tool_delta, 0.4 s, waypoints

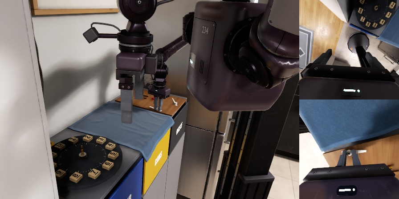R 72 530 1098, 0 100 0, -79 0 61, 17. L -25 211 447, 0 100 0, 15 0 99, 110. Base. Camera 553, 2 40 91, 100 -5 0

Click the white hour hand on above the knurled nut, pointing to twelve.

R505504464500500500491 L500500500500499500500 B500500500
